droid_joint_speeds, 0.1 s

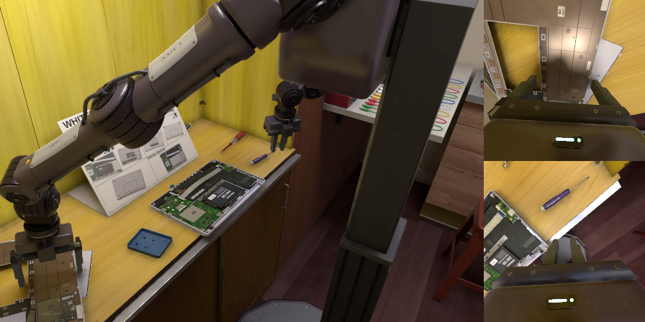R joints -34 27 -3 111 -30 -65 85, 279 -282 872, 13 -10 -99, -61 -79 0, 23. L joints 42 28 -50 19 -48 -25 -155, 498 433 792, 1 9 -100, -52 -85 -8, 110. Torso joints 937. Base. Camera -160 725 1501, 42 -73 -54, -85 -52 5

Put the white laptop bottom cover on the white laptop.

[0.00, 0.02, -0.02, -0.01, 0.03, 0.02, 0.00, 0.79, 0.16, -0.32, 0.24, -0.74, 0.32, 0.07, -0.57, 0.00, 0.006, 0.000, 0.000, 0.00]
